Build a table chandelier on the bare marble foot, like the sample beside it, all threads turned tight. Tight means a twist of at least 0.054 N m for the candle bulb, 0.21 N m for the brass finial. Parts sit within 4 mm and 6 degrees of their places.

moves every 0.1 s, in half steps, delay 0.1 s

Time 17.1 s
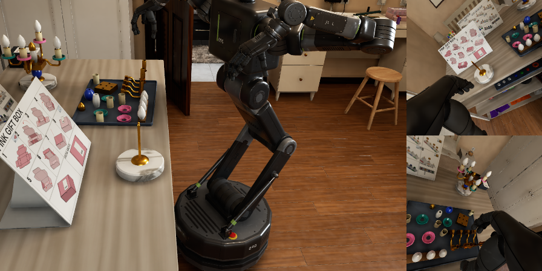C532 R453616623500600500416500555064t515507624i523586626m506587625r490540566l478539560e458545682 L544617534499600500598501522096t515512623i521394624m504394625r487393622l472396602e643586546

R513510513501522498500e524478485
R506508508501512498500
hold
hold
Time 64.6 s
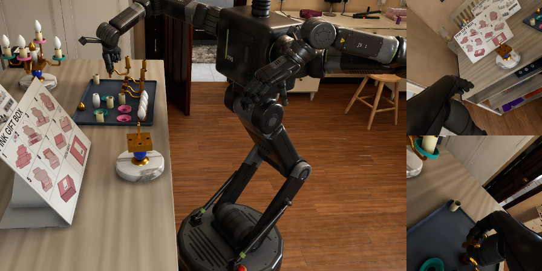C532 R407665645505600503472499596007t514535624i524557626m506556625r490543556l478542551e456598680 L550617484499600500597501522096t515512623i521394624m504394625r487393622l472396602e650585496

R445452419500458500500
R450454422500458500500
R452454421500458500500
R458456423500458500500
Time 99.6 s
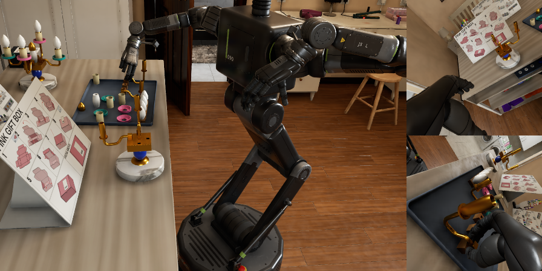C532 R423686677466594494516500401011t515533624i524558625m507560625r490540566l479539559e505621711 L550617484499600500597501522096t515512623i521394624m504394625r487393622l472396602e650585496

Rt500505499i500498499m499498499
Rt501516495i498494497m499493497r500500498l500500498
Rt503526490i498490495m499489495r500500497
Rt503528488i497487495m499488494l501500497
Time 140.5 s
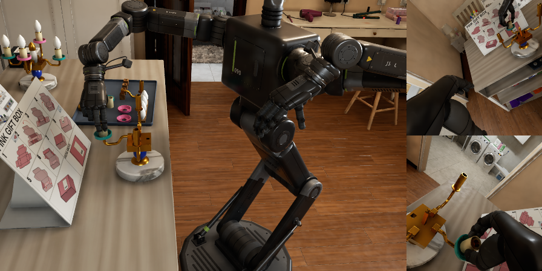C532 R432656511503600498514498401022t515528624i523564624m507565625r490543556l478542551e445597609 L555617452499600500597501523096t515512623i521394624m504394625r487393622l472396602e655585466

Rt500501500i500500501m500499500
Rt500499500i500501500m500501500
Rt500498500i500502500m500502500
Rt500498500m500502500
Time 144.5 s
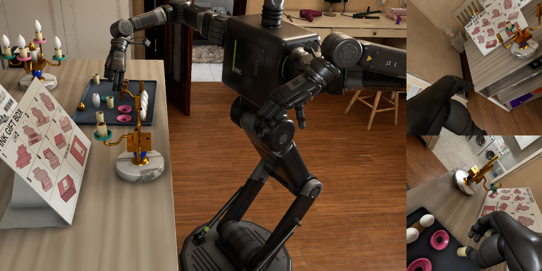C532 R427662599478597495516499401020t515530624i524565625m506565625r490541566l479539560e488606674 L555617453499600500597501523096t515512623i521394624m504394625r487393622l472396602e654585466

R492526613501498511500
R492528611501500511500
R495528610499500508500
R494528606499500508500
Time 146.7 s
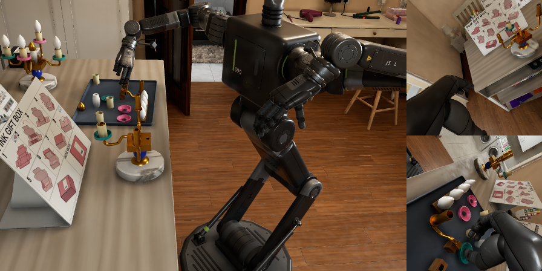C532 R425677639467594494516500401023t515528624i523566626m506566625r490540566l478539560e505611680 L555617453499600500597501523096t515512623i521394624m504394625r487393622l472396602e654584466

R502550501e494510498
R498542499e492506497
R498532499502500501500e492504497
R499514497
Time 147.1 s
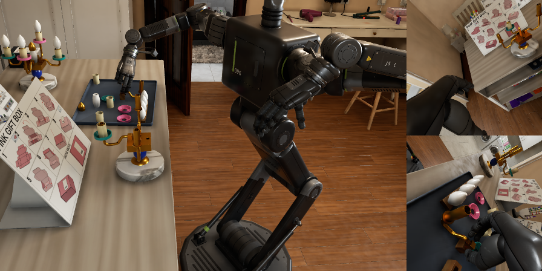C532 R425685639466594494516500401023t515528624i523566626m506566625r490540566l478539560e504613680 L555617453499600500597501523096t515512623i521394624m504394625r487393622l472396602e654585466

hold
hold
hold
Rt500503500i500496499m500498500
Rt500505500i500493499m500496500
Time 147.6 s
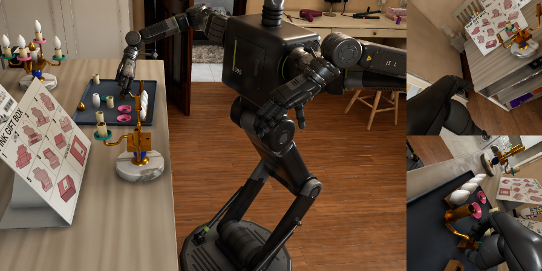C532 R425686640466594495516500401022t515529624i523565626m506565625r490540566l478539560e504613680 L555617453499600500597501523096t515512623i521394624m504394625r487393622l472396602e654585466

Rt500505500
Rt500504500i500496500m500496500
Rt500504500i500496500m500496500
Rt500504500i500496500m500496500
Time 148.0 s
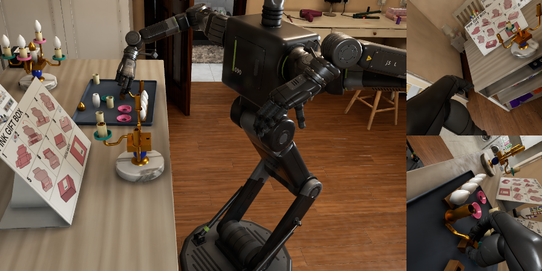C532 R425686639466594495516500401011t515534624i524559625m506561625r490540566l478539560e504613680 L555617453499600500597501523096t515512623i521394624m504394625r487393622l472396602e654585466

Rt500500499i500500499m501500500
Rt501510496i499496498m500496498r500500498l501500499
Rt502521492i498491497m499491496r500500497l501500497
Rt503527489i498487495m499488494
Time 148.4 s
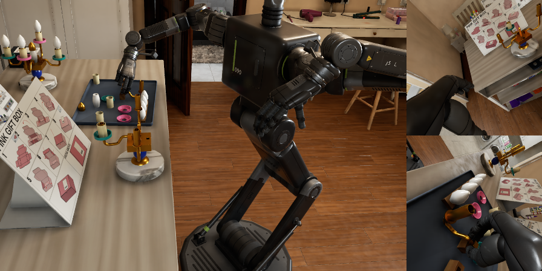C532 R425686640466594495516500401008t515536623i524558625m506560625r490540565l479539559e504613680 L555617453499600500597501523096t515512623i521394624m504394625r487393622l472396602e654585466

Rt503525489m499488494r500500497l501500497
Ri497487495m500487494r500500497l501501497
R499494496i497487495
R499482496r500500497l500500498
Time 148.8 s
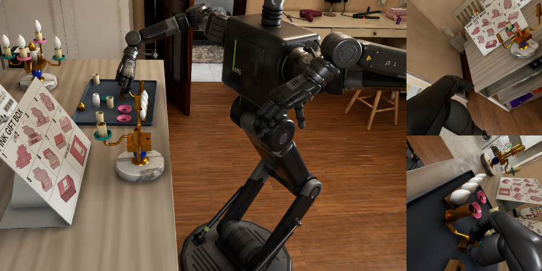C532 R425686640466594495516500401007t516537623i523558625m507560625r490540561l479540555e504613680 L555617453499600500597501523096t515512623i521394624m504394625r487393622l472396602e654585466

R499468497t502524490l500500498
R501460498m498487494r500501497l500500498
R499456496
R497448489r500501498l500501498
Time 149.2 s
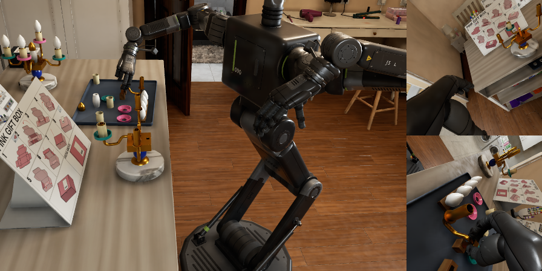C532 R425679639466594495516500401007t515537624i524557625m506559625r490541558l479540553e506612680 L555617453499600500597501523096t515512623i521394624m504394625r487393622l472396602e654585466

R497436478
R495424458
R494418435r500501499l500501499
R495420414501498498500
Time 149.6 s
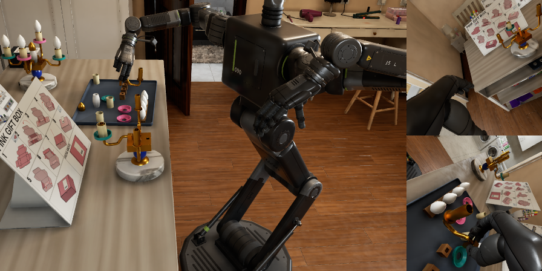C532 R425665632466594495516500401007t515537624i524557625m506559625r490541557l478541551e505610681 L555617453499600500597501523096t515512623i521394624m504394625r487393622l472396602e654585466

R497426402
R499432396r499502499
R501440395498498499500
R506446392
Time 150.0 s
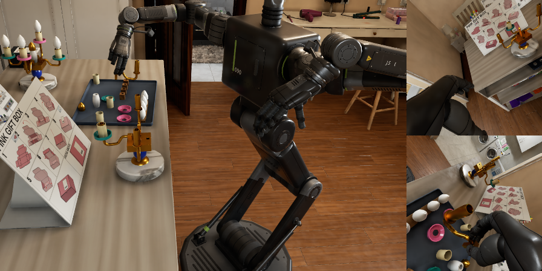C532 R425652613467594495517500401007t515537624i524557625m506559625r490543556l478542551e498607678 L555617453500600500597501523096t515512623i521394624m504394625r487393622l472396602e654585466

R509450391499498497500
R512452388501498498500
R516454387
R521458387500496500500
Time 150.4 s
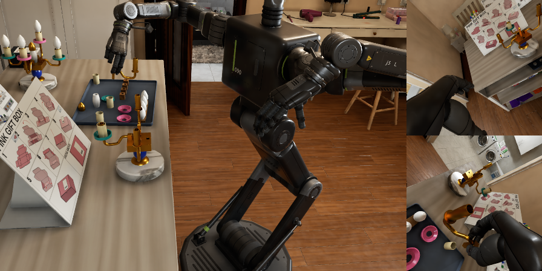C532 R427642591468594494518501402007t515537624i524557625m506559625r489543556l478542551e486604673 L555617453500600500597501523096t515512623i521394624m504394625r487393622l472396602e654585466

R527460389
R531464388
R535466389499498497500
R539472391e435474442 Le502502501
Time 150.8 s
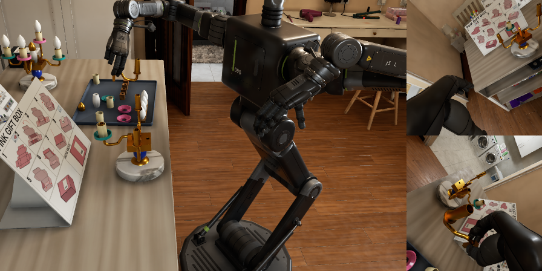C532 R433635569468595494520501402007t515537624i524557625m506559625r489543556l478542551e473602664 L555617453499600500597501523096t515512623i521394624m504394625r487393622l472396602e655585466

R545474391499498497500e439466437
R548478394500498500500e441466432
R554482396
R558488395498496499500
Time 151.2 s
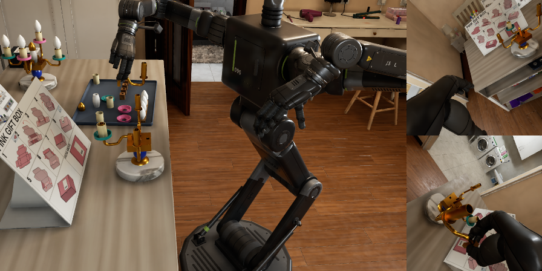C532 R443631548468595494522501402007t515537624i524557625m506559625r489543556l478542551e460595650 L555617453499600500597501523096t515512623i521394624m504394625r487393622l472396602e655585466

R561494398
R565500401499498497500e455472407
R568508405501498498500e460470398
R568524411e466480400
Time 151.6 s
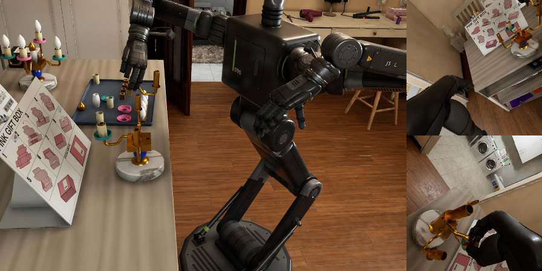C532 R456631528469595493523500403007t515537624i524557625m506559625r489543556l478542551e451590631 L555617453499600500597501523096t515512623i521394624m504394625r487393622l472396602e655585466

R567540419498498499500e472496400
R549564442e480514426
R530580466499498497500
R513578487
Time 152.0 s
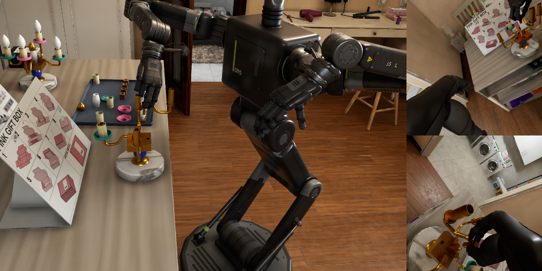C532 R467643515470595493524500403007t515537624i524557625m506559625r489543556l478542551e446591615 L555617452499600500597501523096t515512623i521394624m504394625r487393622l472396602e654585466

R503556497
R499532502
hold
hold
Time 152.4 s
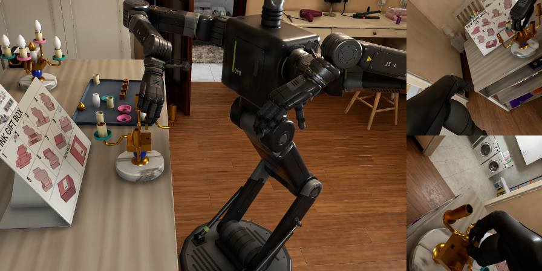C532 R468651515470595492525500403007t515537624i524557625m506559625r489543556l478542551e445596613 L555617453499600500597501523096t515512623i521394624m504394625r487393622l472396602e654585466

hold
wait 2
R494498504
hold
hold
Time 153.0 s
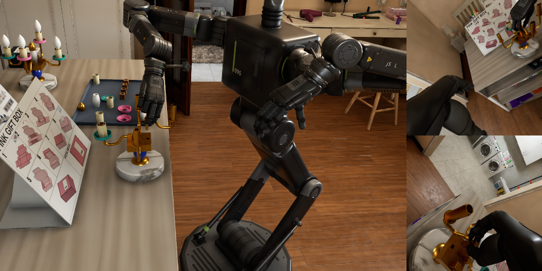C532 R467651515470595492525500403007t515537624i524557625m506559625r489543556l478542551e445596614 L555617452499600500597501523096t515512623i521394624m504394625r487393622l472396602e654585466

hold
R497510501503502499500
R499524502504502495500
R499532502506504494500
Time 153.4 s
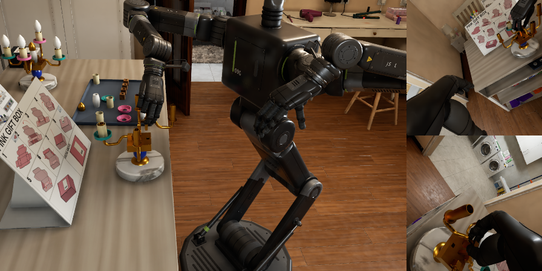C532 R467653515471596494524501403007t515537624i524557625m506559625r489543556l478542551e445597613 L555617452499600500597501523096t515512623i521394624m504394625r487393622l472396602e654585466

R500532500507504492500
R498528499
R497520501
R499510502
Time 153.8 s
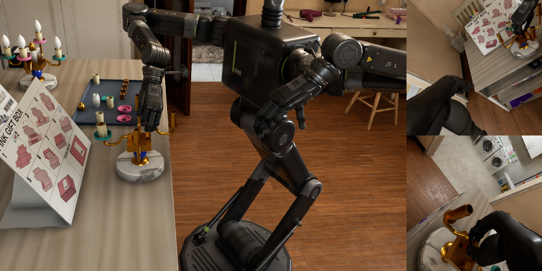C532 R468658515475597497522503403007t515537624i524557625m506559625r489543556l478542551e445600612 L555617452499600500597501523096t515512623i521394624m504394625r487393622l472396602e654585466

hold
hold
Rt501524490
hold
hold
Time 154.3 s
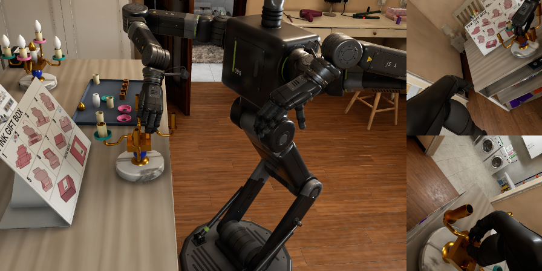C532 R468659515475597497522503403007t515537624i524557625m506559625r489543556l478542551e445600612 L555617452499600500597501523096t515512623i521394624m504394625r487393622l472396602e654585466

R497500501499500497500
R497502501
R497506501
R497510501
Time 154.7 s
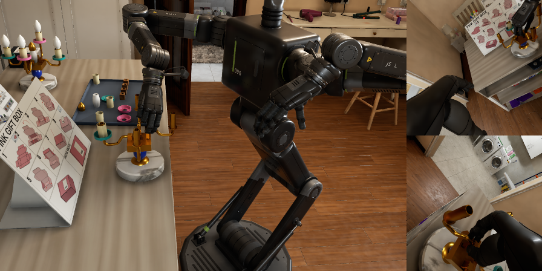C532 R468659515476597497522502403007t515537624i523557625m506559625r489543556l478542551e445601612 L555617452499600500597501523096t515512623i521394624m504394625r487393622l472396602e654585466

R497512501
R497512501500498500500
R497510501500496500500
R497510503500494500500
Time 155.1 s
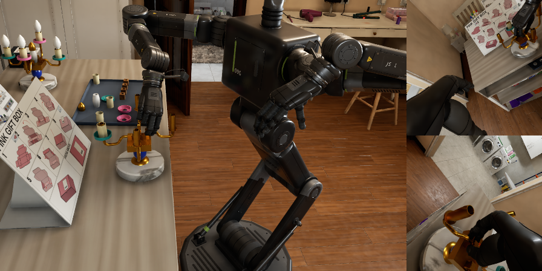C532 R468662515475597496523502403007t515537624i523557625m506559625r489543556l478542551e445602612 L555617452499600500597501523096t515512623i521394624m504394625r487393622l472396602e654585466

R497510503500492500500
R497510503500492500500
R497510503500492500500
R497510503500494500500e501498504
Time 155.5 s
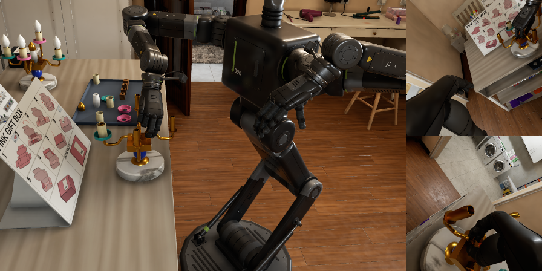C532 R468664515475597495528502404007t515537624i523557625m506559625r489543556l478542551e445603613 L555617452499600500597501523096t515512623i521394624m504394625r487393622l472396602e654585466

R497510503501496498500e501496498
R497508503
R497508503
R496498501 L497498501
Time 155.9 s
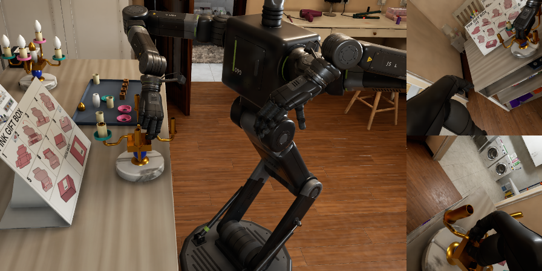C532 R468665516476597495531502405007t515537624i523557625m506559624r489543556l478542551e445602613 L555617453499600500597501523096t515512623i521394624m504394625r487393622l472396602e654586466

L496500501
hold
hold
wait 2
R497498503500494500500
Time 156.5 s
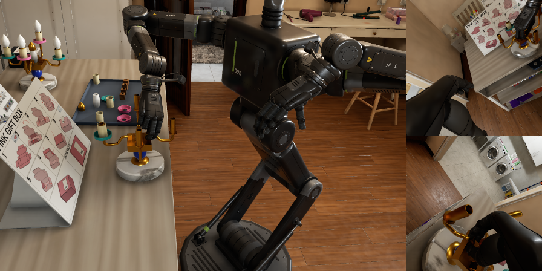C532 R468665516476597495530503405007t515537624i523557625m506559624r489543556l478542551e445602613 L555617452499600500597501523096t515512623i521394624m504394625r487393622l472396602e654586466

R494498504500490500500
R494498504498492499500
R495500503498496499500
hold
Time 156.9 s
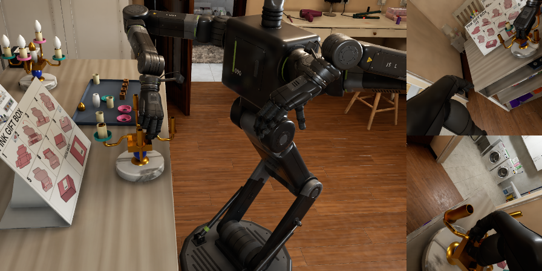C532 R468665516476597493535502406007t515537624i524557625m506559624r489543556l478542551e445602614 L555617452499600500597501523096t515512623i521394624m504394625r487393622l472396602e654586466

hold
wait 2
Rt501517494i498490496m500491496
Rt500505499i499497499m500497499
R497500501502500501500t500499500i500501500m500501500
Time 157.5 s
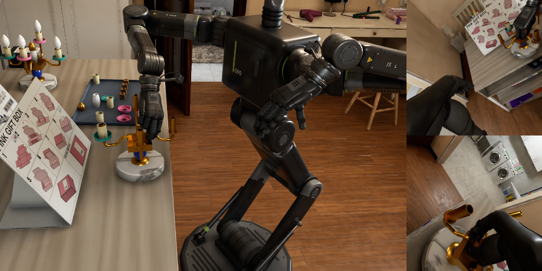C532 R468665516476597493535502406008t515536624i523557625m506559625r489543556l478542551e445602614 L555617452499600500597501523096t515512623i521394624m504394625r487393622l472396602e654586466

Rt500499500i500501500
Rt500498500i500502500m500502500
Rt500498500i500502500m500502500
Rt500493500i500507500m500507500r500499502l500499501
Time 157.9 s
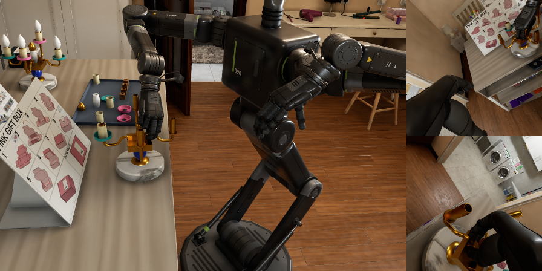C532 R468665516476597494535503406013t515534624i523560625m506562625r489543556l478542551e445602614 L555617452499600500597501523096t515512623i521394624m504394625r487393622l472396602e654586466

Rt500488500i500514500m500512500r500498504l500499504
Rt500484500i500520499m500516500r501497505l500499503
Rt500486500i500514500r500499506l501499505
Ri500506500r500500504l501500503
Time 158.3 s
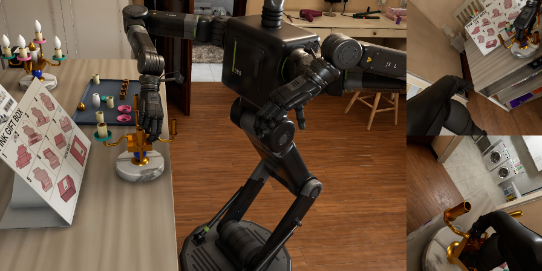C532 R468665516476597494535503406045t515518624i524579625m506578625r490540561l478540555e445602614 L555617452499600500597501523096t515512623i521394624m504394625r487393622l472396602e654586466

Rr500500504l500500503
Rl500500502
Rr500500502
hold
Rr500500501l501500501
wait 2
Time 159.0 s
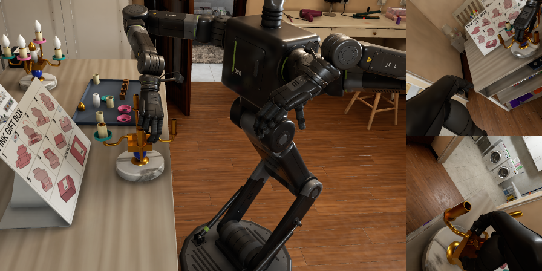C532 R468665516476597494535503406051t515514624i524579625m506579625r490540566l479540559e445602614 L555617452499600500597501523096t515512623i521394624m504394625r487393622l472396602e654586466

R497496501l500499501
R497486501
R497472501
R498454499
R497434501
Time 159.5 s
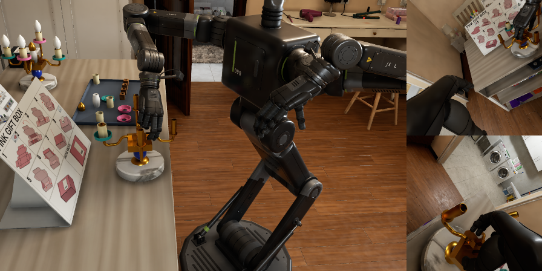C532 R468660516476597494535503406051t515514624i524579625m506579625r490540566l478539560e445599614 L555617452499600500597501523096t515512623i521394624m504394625r487393622l472396602e654586466

R494414506
R485400518e511448531
R470402540501502496500
R456418563500504494500
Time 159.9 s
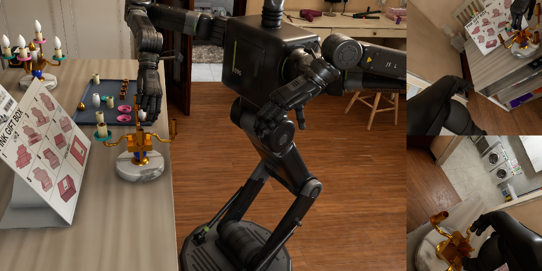C532 R465642520476597494535503406051t515514624i524579625m506580625r490540566l478539560e447591620 L555617452499600500597501523096t515512623i521394624m504394625r487393622l472396602e655585466

R443446582501506492500
R435468592502506494500
R430488597502506494500
R430500597503506492500e542518583
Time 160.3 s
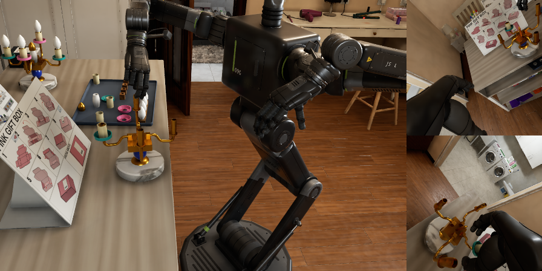C532 R453634537480598495531501405051t515514624i524579625m506580625r490540566l478539560e454593639 L555617453499600500597501523096t515512623i521394624m504394625r487393622l472396602e655585466

R432512597503506492500
R432518595503506492500
R432526595504506493500
R433528594504506495500
